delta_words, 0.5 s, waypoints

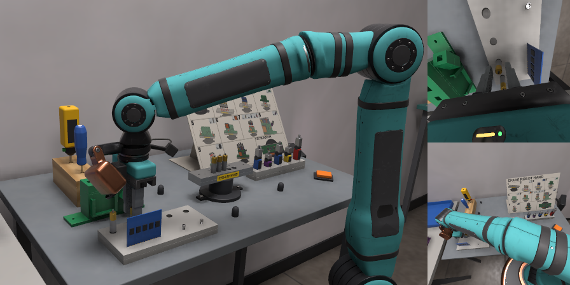R -149 411 822, 0 100 0, 63 0 -78, 28. Camera 474, 2 29 96, 100 -7 0

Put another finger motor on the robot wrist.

R right 0 tipaway 0 close 28
